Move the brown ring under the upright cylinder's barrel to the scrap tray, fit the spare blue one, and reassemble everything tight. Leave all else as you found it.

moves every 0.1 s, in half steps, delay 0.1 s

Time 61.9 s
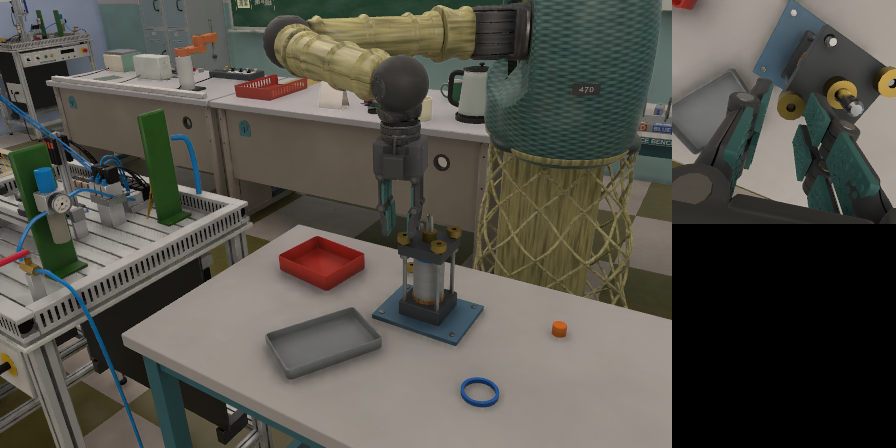C525 R520602467500600500586500448030e471540575

R504498501500600500500
R506500502500602500500e500502500
R508500503500602500500
R509504501502602501500e502502494
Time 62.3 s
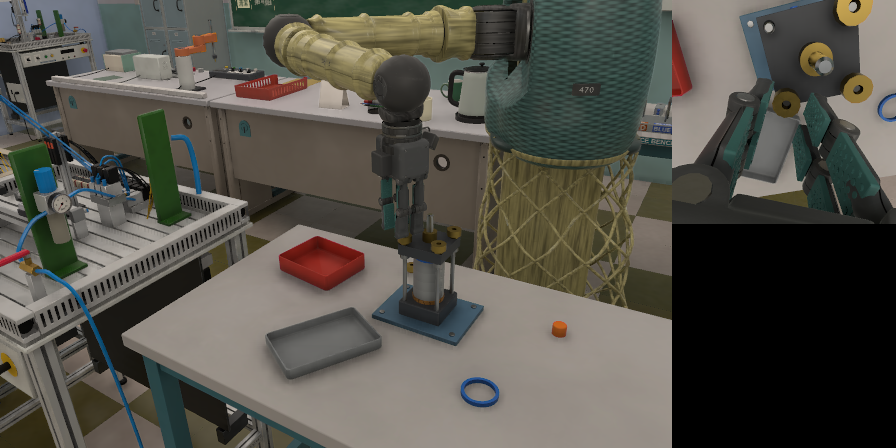C525 R521602467500600500535500406030e471540575

R509510501502592501500e502506494
R506522502500568500500
R502524501500542500500
R500516500500518500500
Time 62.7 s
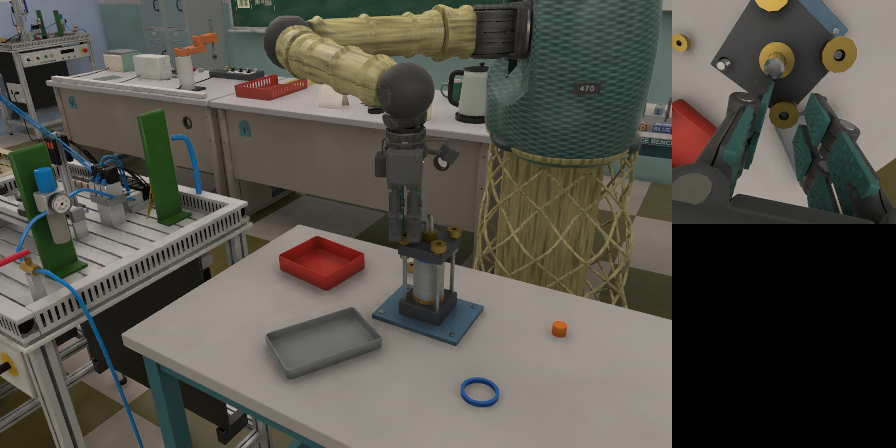C525 R522606467500600500474500403030e471541574

R503506499500504500480
R503500499
hold
hold
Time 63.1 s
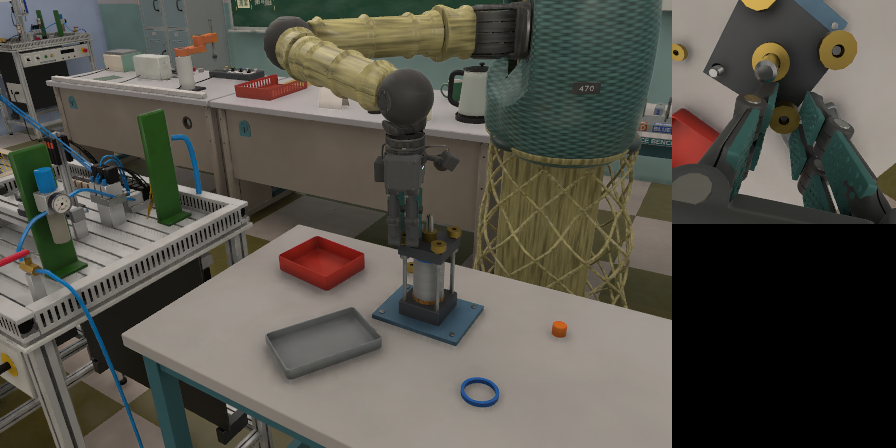C525 R522607467500600501472501404022e471541574

hold
hold
hold
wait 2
R502498501500472500500
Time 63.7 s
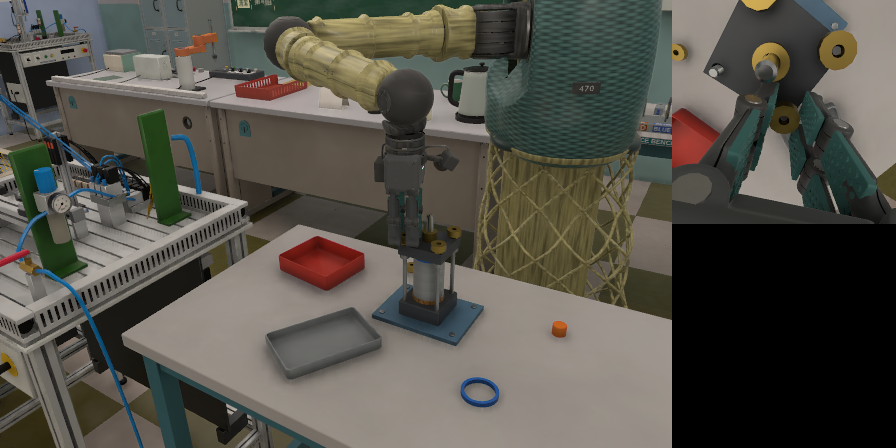C525 R522607467500600501472501404022e471541574

R502496501498440499500e500504500
R501496498498418499500
R501496498498406499500e500504500
R501496498498402499500
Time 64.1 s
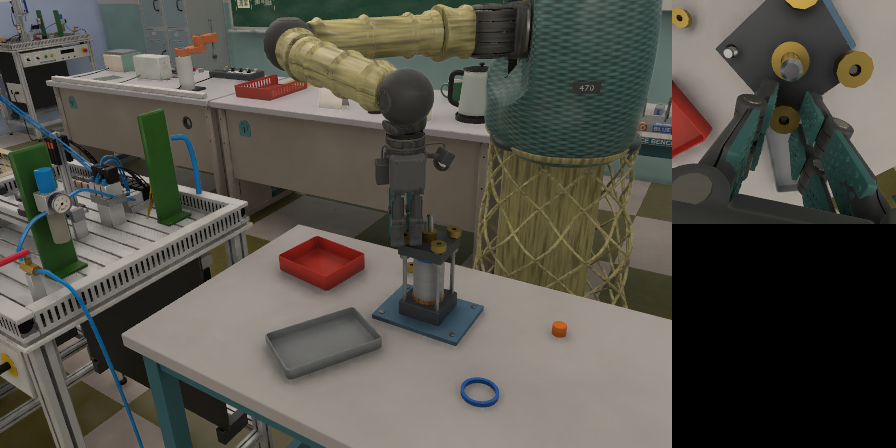C525 R522607467500600501510501401022e471541574

R501496498498402499500
R501496498498400499500e500502500
R501496498498400499500
R503496499499398497500e500504500
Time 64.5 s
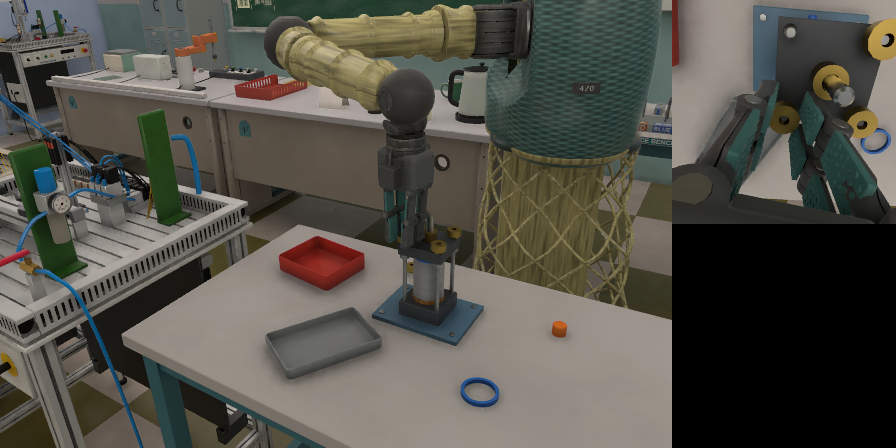C525 R522607467499600501574501433022e471541574

R502496501498388499500
R502496501498392499500e500504500
R502496501498400499500
R503496499499400497500
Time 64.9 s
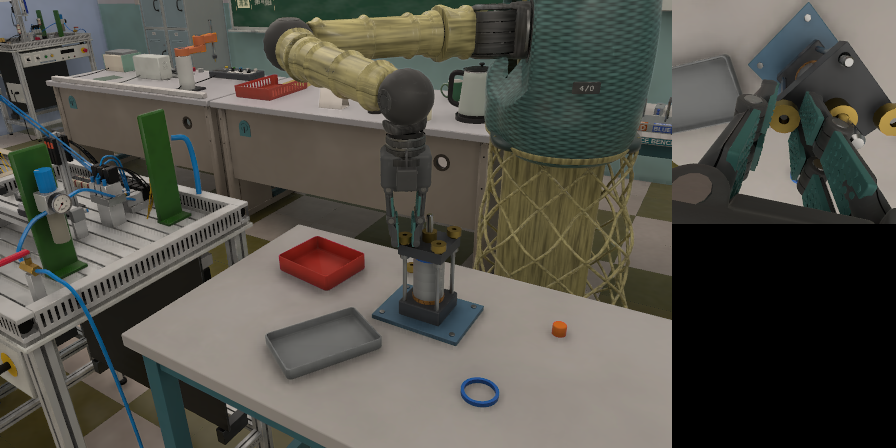C525 R522607467499600500600501503022e471542574

R503496499501400498500e501502498
R503496499501398498500
R502496501501400498500e500506500
R502498501501402498500
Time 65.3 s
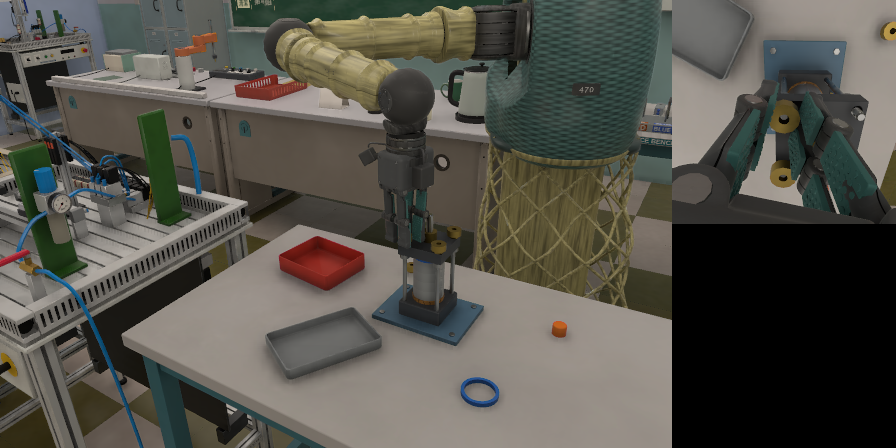C525 R522607467499600500564501577022e471542574

R502498501501394498500
R502498501501388498500e500500500
R501498498501392498500
R501498498501400498500e500504500
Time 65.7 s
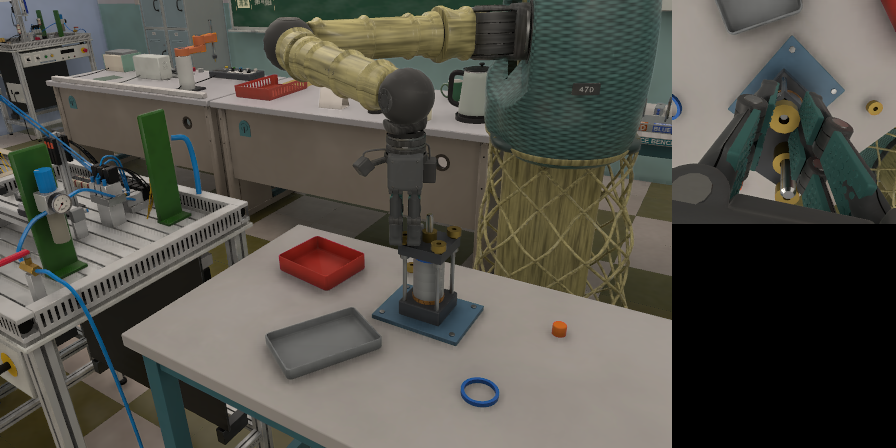C525 R522607467499600499494501600022e471542575

R501498498501400498500
R501498498503400499500e500502500
R501498498503400499500
R503498499503402499500e499504497
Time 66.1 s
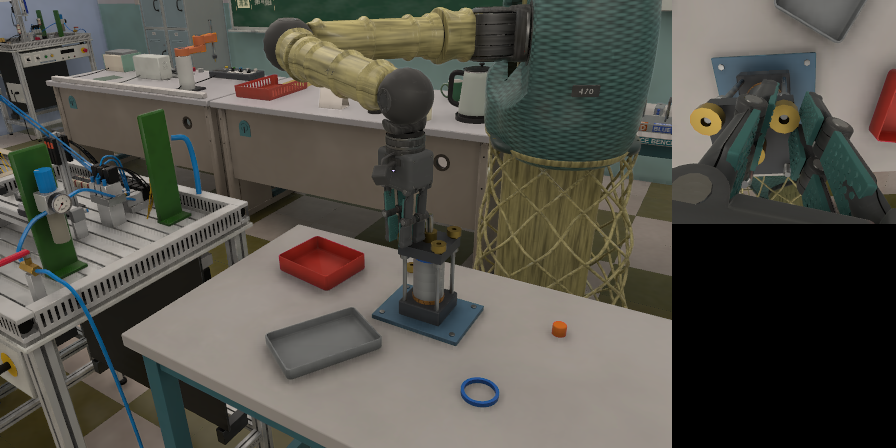C525 R522607467500600499427500569022e471542575

R503498499500394500500
R503498499500388500500e499500502
R503498499500404500500
R503498499500420500500e500502500
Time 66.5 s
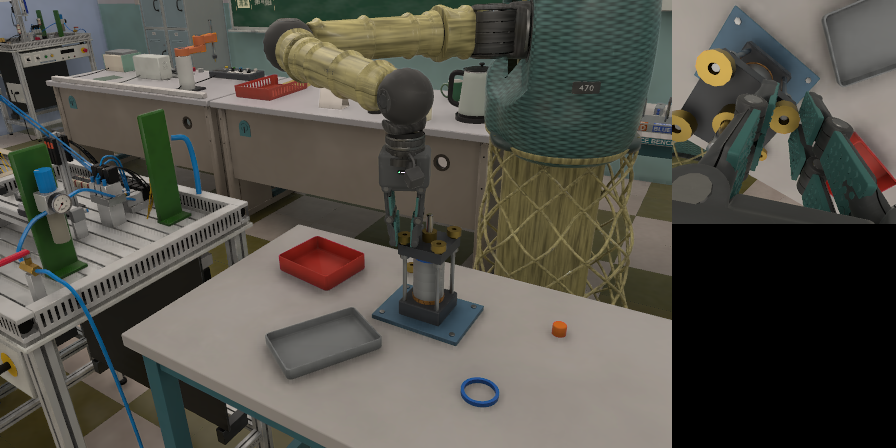C525 R522607467500600500400500502022e471542574

R503498499500450500500
R503498499500480500500
hold
hold
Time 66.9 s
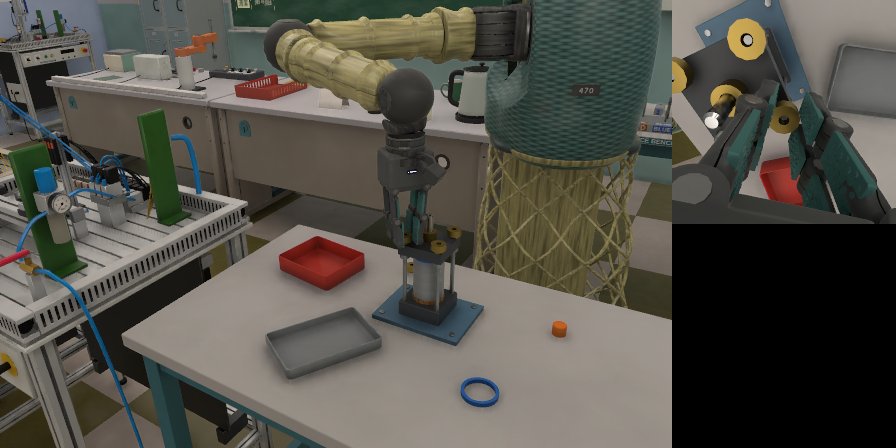C525 R522607467500600500404500471022e471542574

R503498499500500500510
R503498499500500500509
hold
hold
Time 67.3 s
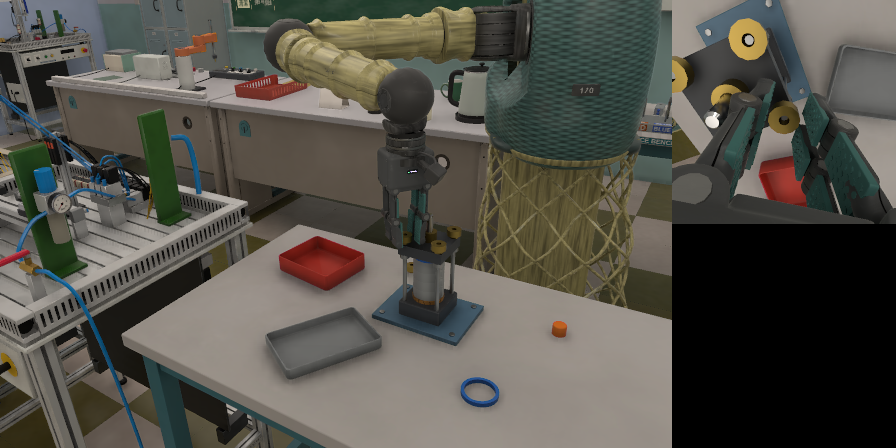C525 R522607467500600500404500471031e471542574

R502496501500502500500
R502484501500508500500
R500474500500518500500
R497476501500540500500e500498500
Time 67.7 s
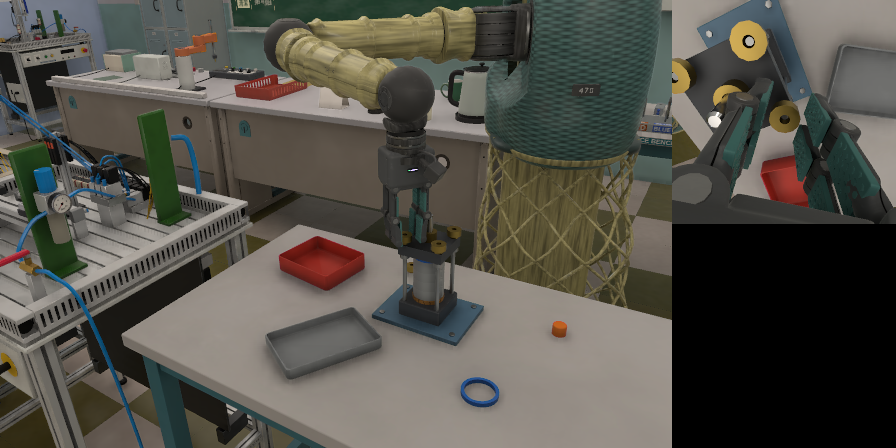C525 R522605467500600500404500474031e471541574

R493484500500564500500e499502502
R491492499500584500500e500500500
R494498498500598500500e499496504
R498500499500604500500
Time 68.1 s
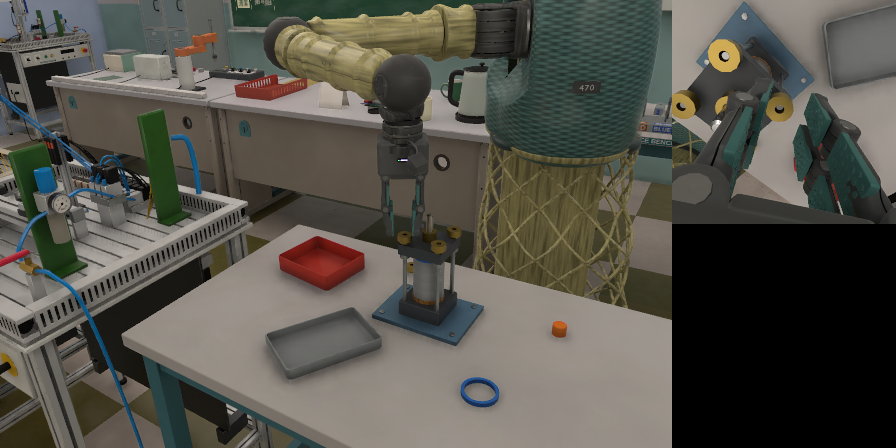C525 R521602467500600500404500527031e471541575

R500496500502602501500e499500502
R502496501502600501500
R502502501500602500500e499500502
R503500499499602502500
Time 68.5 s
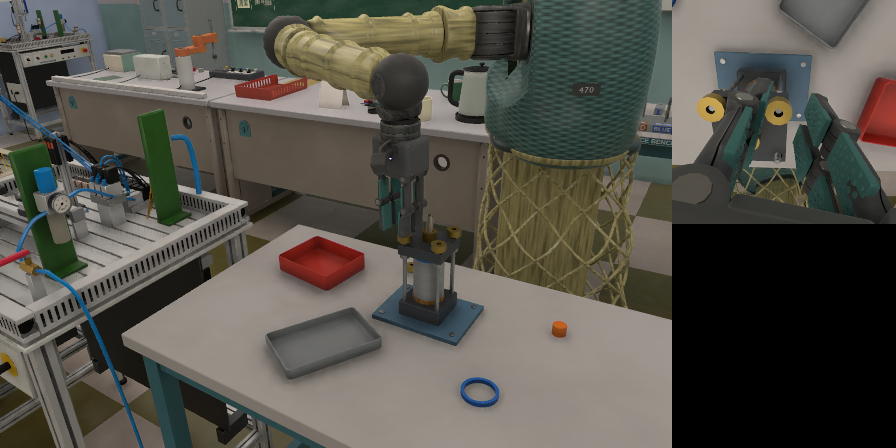C525 R520601467500600501442500581031e471540575

R502498501501600503500e500498500
R503498499500600500500
R503500499500600500500e500500500
R500498500500602500500
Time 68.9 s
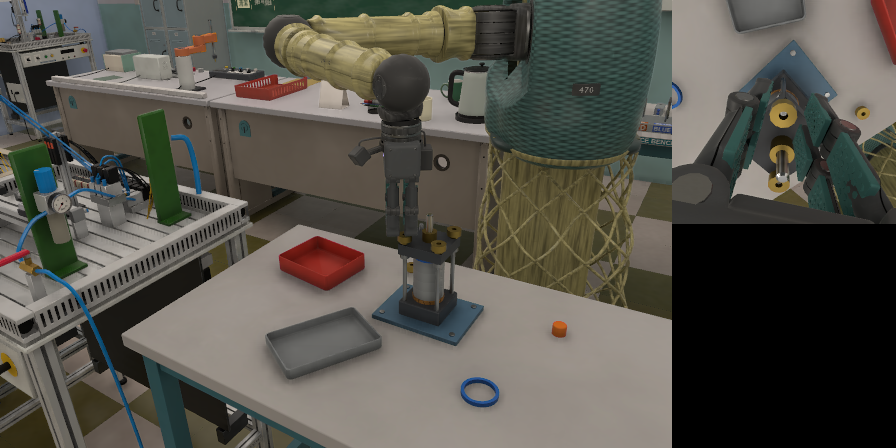C525 R521602467500600500514500599031e471540575

R500500500500600500500e500502500
R502498501502600501500
R502500501502602501500e500498500
R503498499500600500500
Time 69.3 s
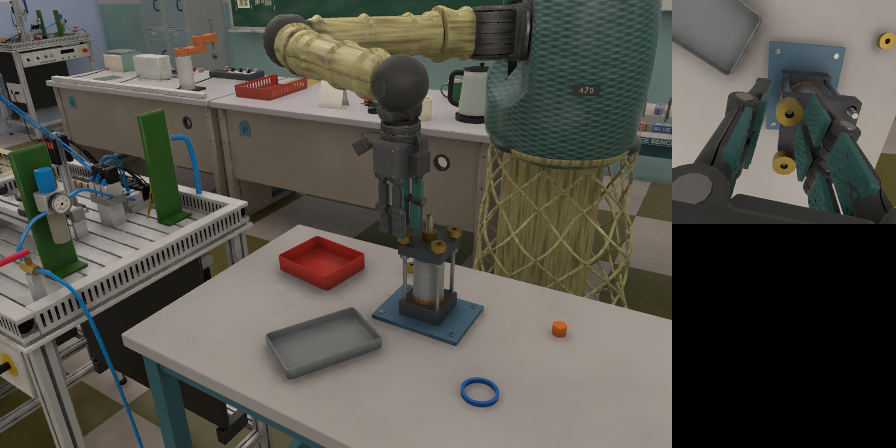C525 R520602467500600500579500561031e471539575

R502500501500602500500e500500500
R502498501500602500500
R500500500500600500500e500502500
R501498498502600501500
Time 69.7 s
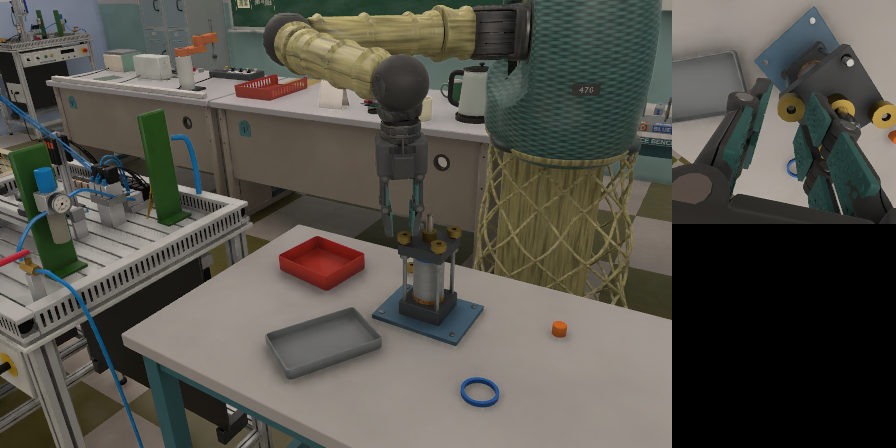C525 R521601467500600500598500480031e471539575

R502500501502602501500e500500500
R504498501499602502500
R506500502500600500500e499504502
R507498500500600500500
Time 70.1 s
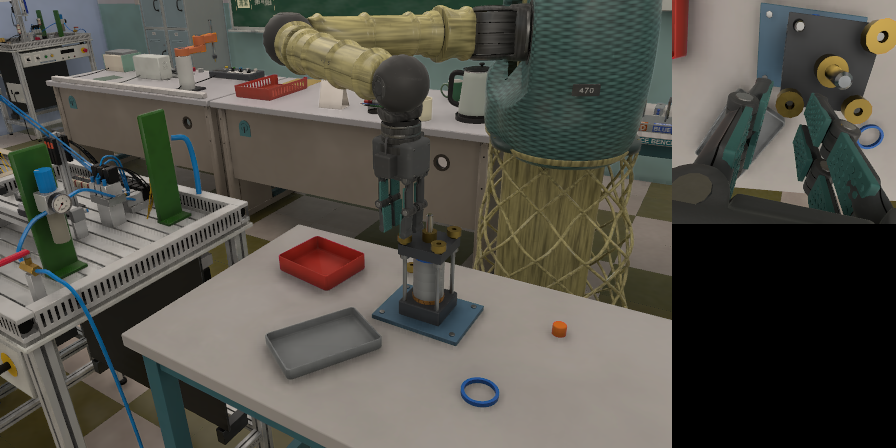C525 R521602467500600500564500424031e471538575

R509504501500600500500e500498500
R509508501500596500500e500500500
R506518502500576500500e500504500
R503524499500550500500e501512496
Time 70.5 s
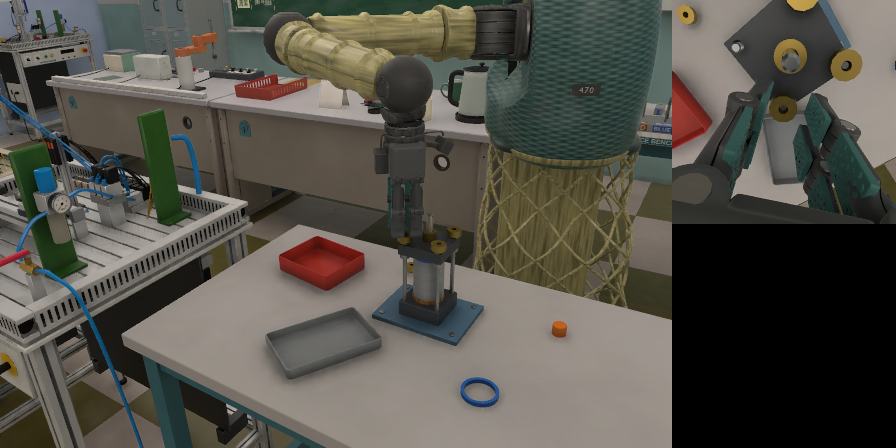C525 R522603467500600500496500400031e471539575

R502518501500524500500e501508498
R502510501500508500479e500502500
R502502501
hold
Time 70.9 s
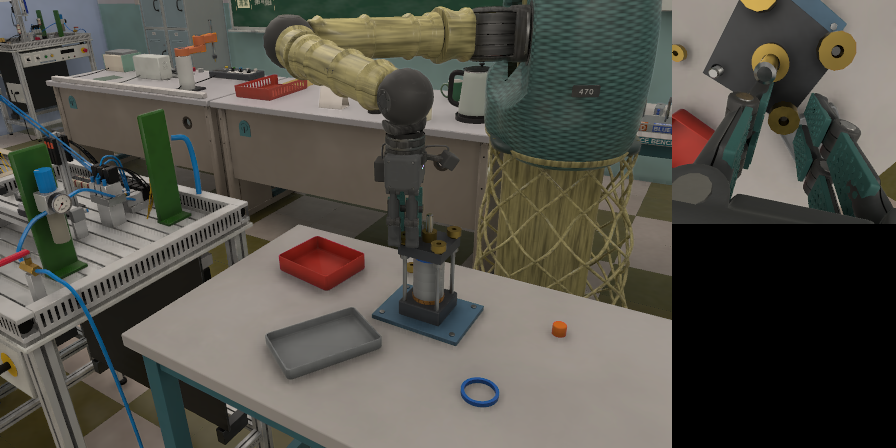C525 R522607467500600500472500404030e471540574

hold
hold
hold
R500500500500472500500
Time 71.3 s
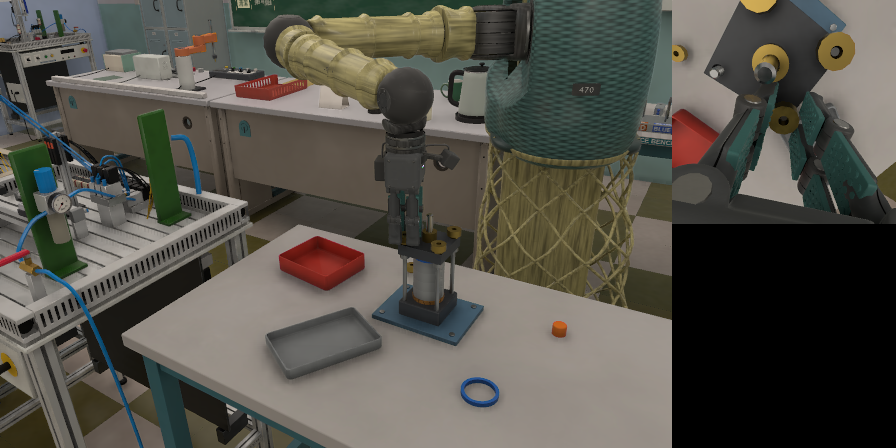C525 R523606467500600500472500404023e471540574

R500500500500440500500
R500500500500418500500e500500500
R500500500500406500500
R498500499500402500500e499504502
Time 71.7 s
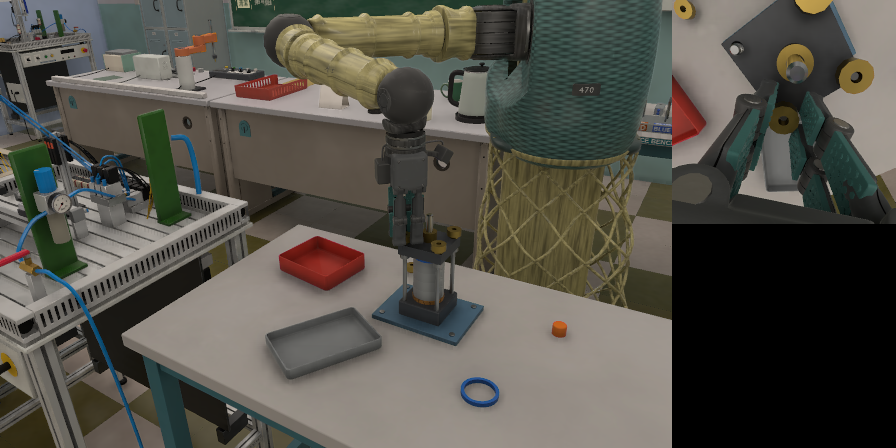C525 R523606467500600500519500402023e471540574

R499500497500400500500
R499500497498400499500e499506502
R499500497498400499500
R502500501500396500500e500502500
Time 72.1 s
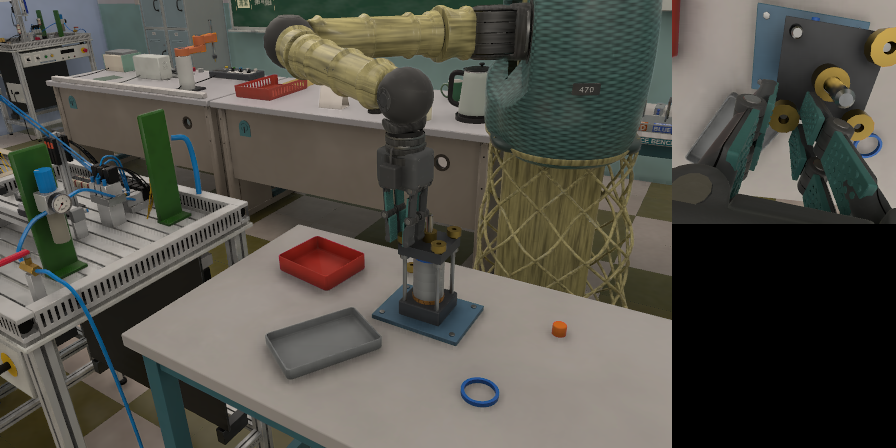C525 R522606467500600500578500437023e471540574

R503500502500384500500
R503500502500388500500e499506502
R503500502500396500500
R503500502500400500500e499506502
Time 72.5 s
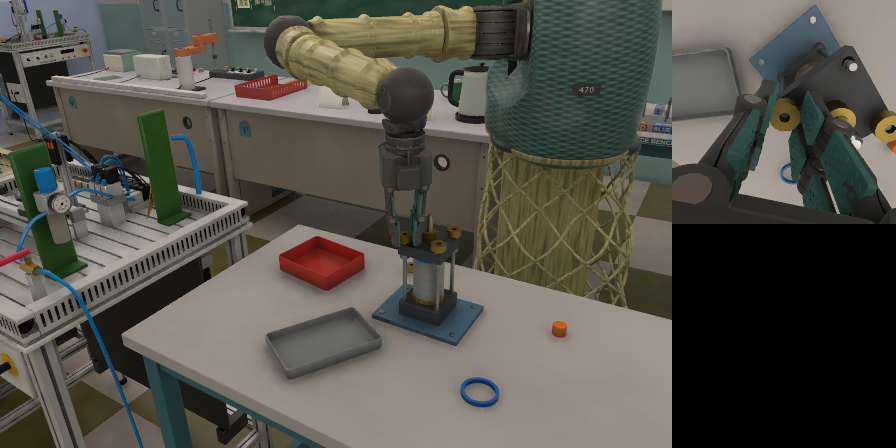C525 R522606467500600500599500512022e471540574

R502500501500400500500
R502500501501402498500
R502502501500402500500e500502500
R502502501499400497500
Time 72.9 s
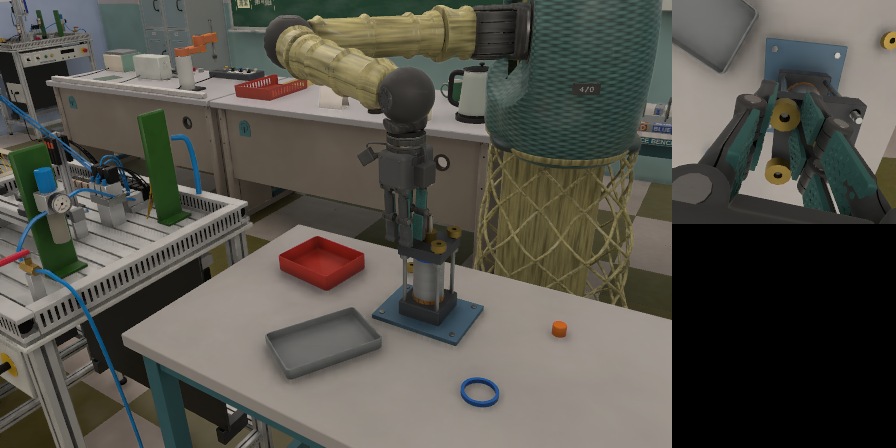C525 R522606467499600500564500576022e471540574

R499502502499392497500e499508502
R499502502501382498500
R500502500501390498500
R500502500501398498500e500504500
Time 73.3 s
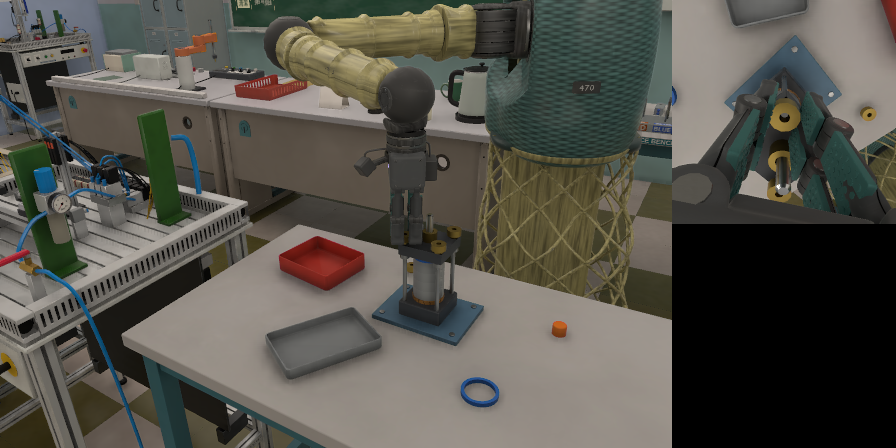C525 R523606467500600500494500600022e471541574

R500502500501400498500
R498502499501400498500e500504500
R499502497500400500500
R499502497500400500500e500502500
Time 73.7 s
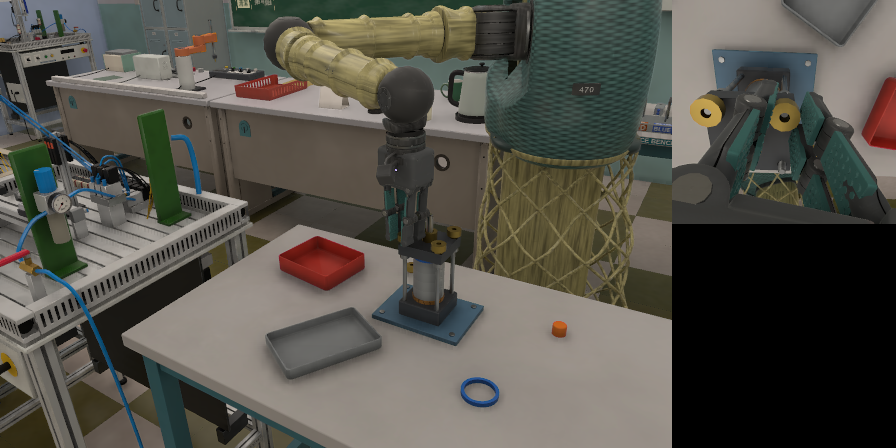C525 R522606467500600500428500569023e471541575

R503502499500392500500
R503502502500390500500e500504500
R504502501500406500500
R504502501500424500500e499504502
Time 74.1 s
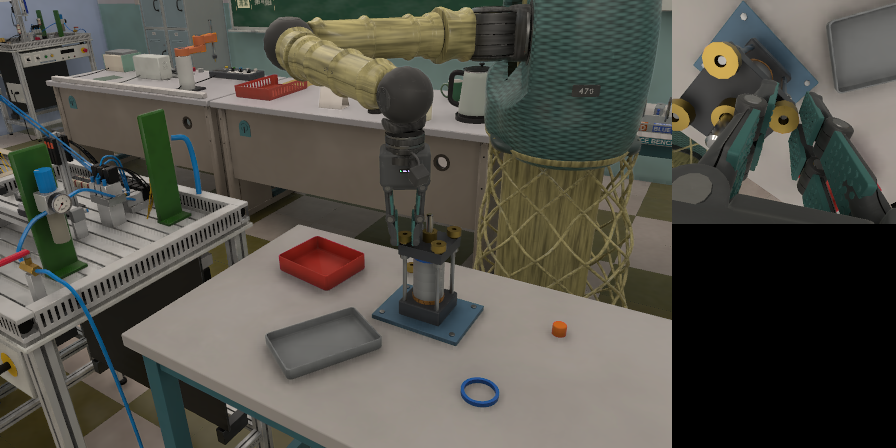C525 R522606467500600500400500502022e471541575

R504502501500448500500
R502502501500478500500
hold
hold
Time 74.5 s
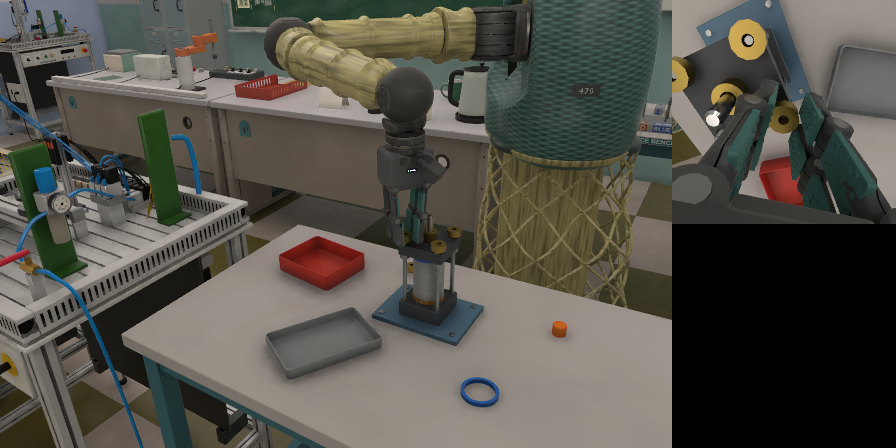C525 R522606467500600500404500471022e471541574

hold
hold
hold
hold
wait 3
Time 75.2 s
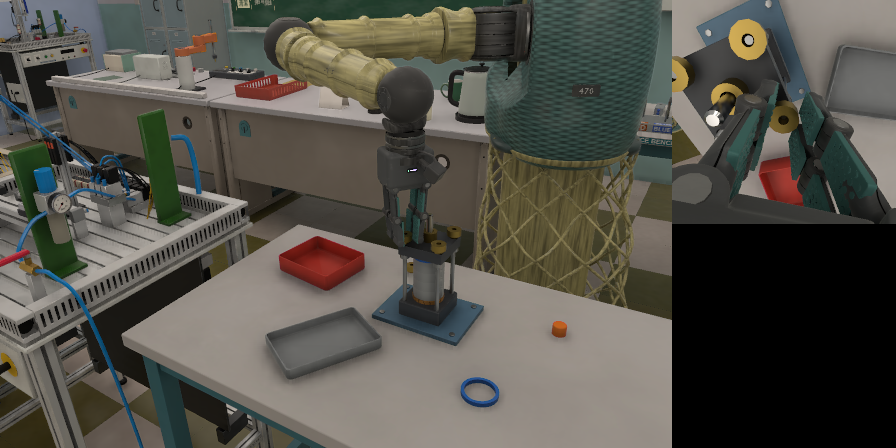C525 R522606467500600500404500471022e471541575

hold
hold
R502502501500502500510
R502502501500502500508
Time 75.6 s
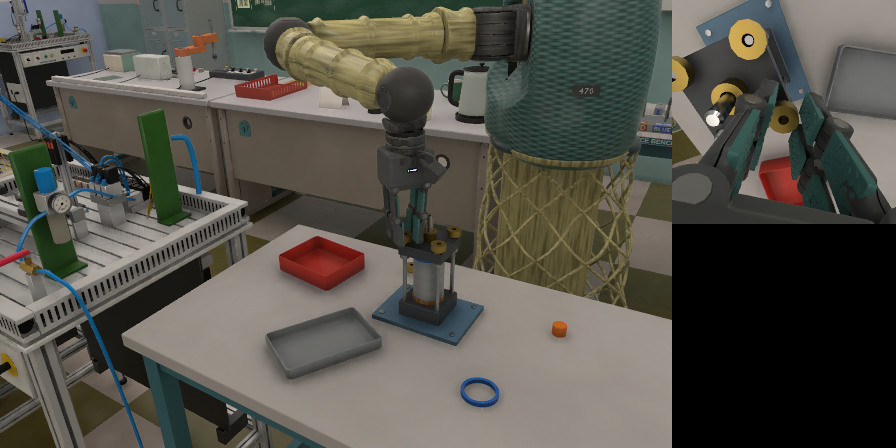C525 R522606467500600500404500471022e471541575

hold
R503500499
R503494499500502500500
R503480499500506500500
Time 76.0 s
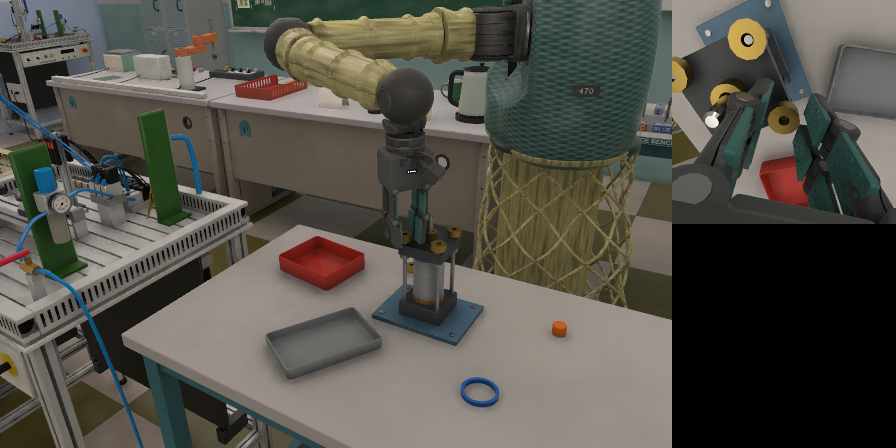C525 R522607467500600500404500472030e471541575

R500472500500520500500
R496476499500542500500e500498500
R494484498500564500500e500498500
R494494498500586500500e500500500
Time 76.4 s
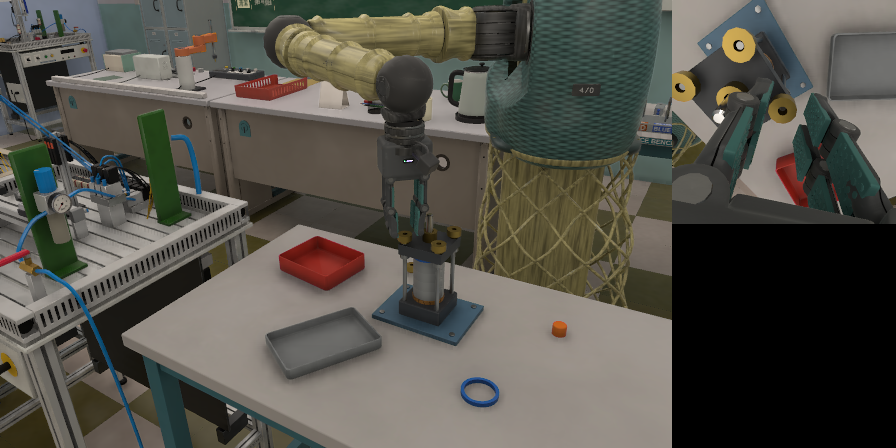C525 R522602467500600500400500494030e471540575

R494498498500598500500
R497500501500600500500
R500498500502602501500e500498500
R502498501502602501500
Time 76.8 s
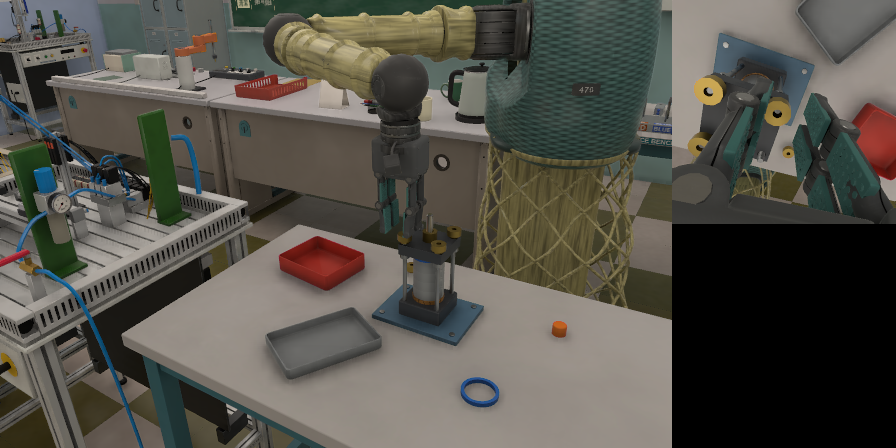C525 R520601467500600500422500562030e471539575

R503500499500602500500e500502500
R502500501500602500500
R502500501502600501500e499502502
R503498499501602503500
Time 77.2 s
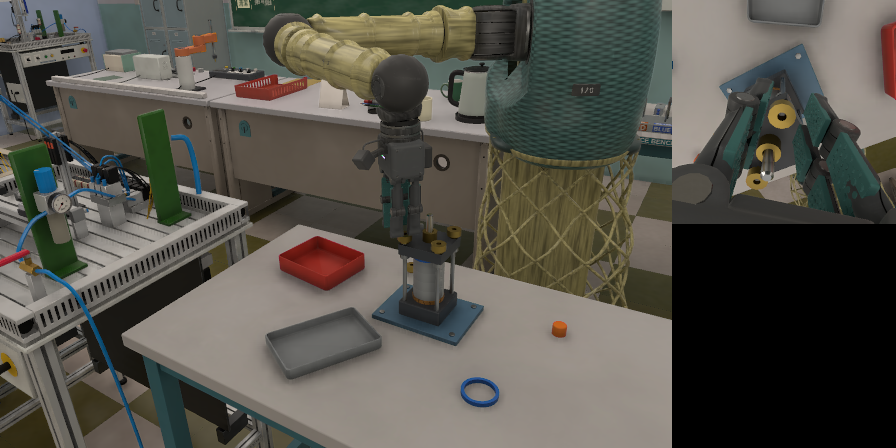C525 R520601467500600500487500599030e471539575

R503500499500602500500e500498500
R502498501500602500500
R501500503500604500500e501498498
R502500501500604500500
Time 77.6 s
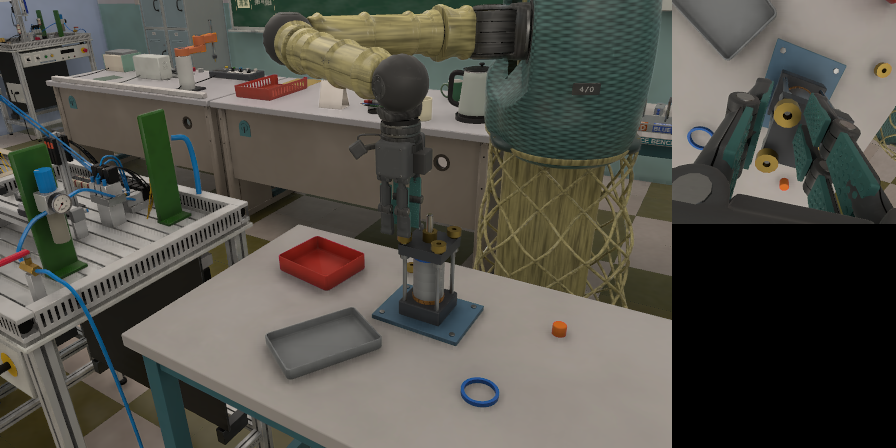C525 R520601467500600500560500580030e471539575

R501500498500602500500e500502500
R501496498502602501500
R502498501502602501500e500498500
R502498501499602502500
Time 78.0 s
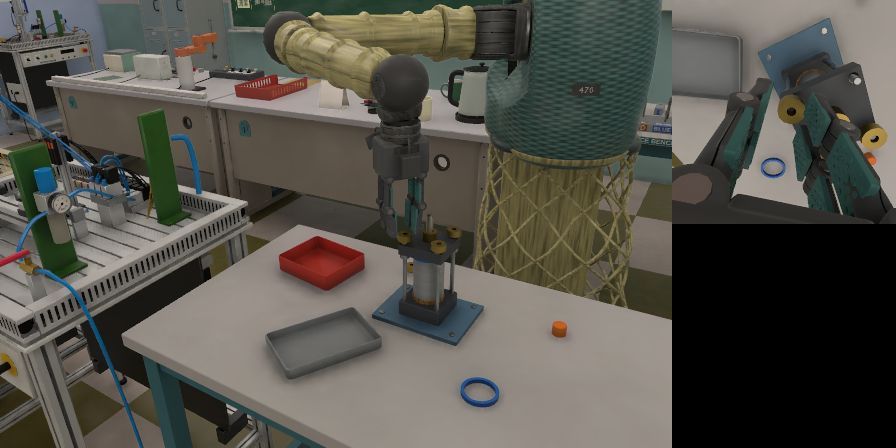C525 R520601467500600500599500516030e471538575

R502500501499602502500e500502500
R503498499500602500500
R503500499500602500500e500500500
R504498501500602500500
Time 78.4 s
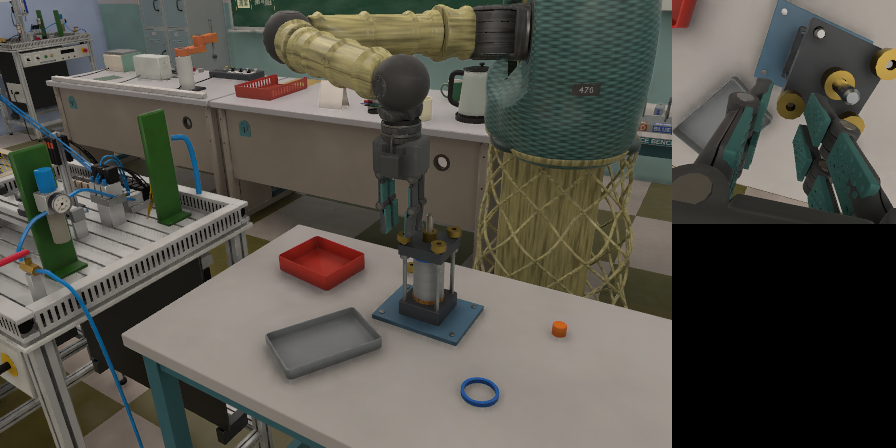C525 R521601467500600500582500443030e471538575

R508500503500602500500e500500500
R509502501500600500500e502506494
R509510501500594500500e502506494
R507518500500572500500
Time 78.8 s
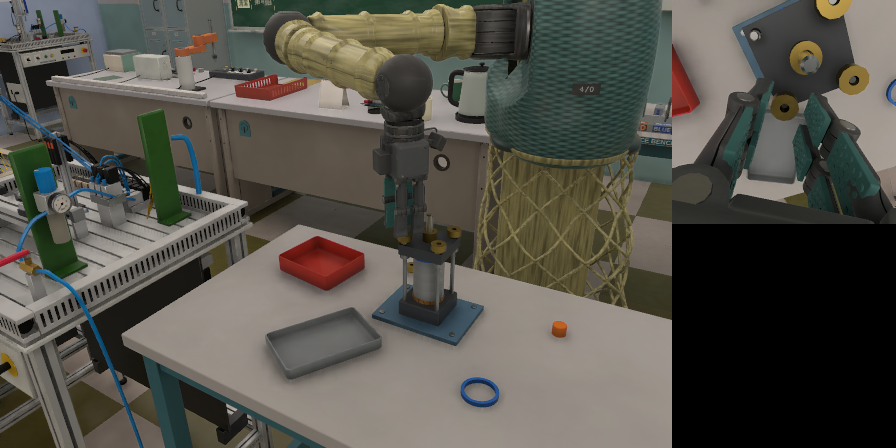C525 R522602467500600500521500402030e471538575

R503526502500550500500
R502518501500526500500
R500508500500508500480
hold
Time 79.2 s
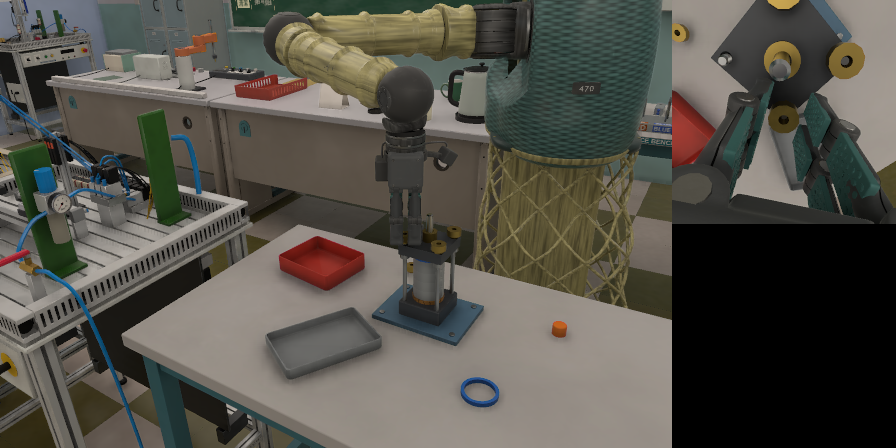C525 R522606467500600500489500401030e471539574

hold
hold
hold
hold
R500500500500472500500
